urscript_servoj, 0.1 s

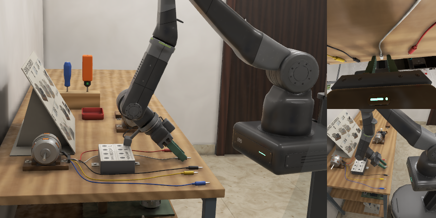R joints 10 63 93 1 68 1, 347 -114 17, -69 14 -71, -20 -98 0, 30. Torso joints 508. Camera 896 1153 484, -35 -91 -23, -94 35 4
servoj([0.1779, 1.1032, 1.6274, 0.0182, 1.1932, 0.0150])
rq_move(185)
set_torso([0.508])

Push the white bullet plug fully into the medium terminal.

rq_move(255)
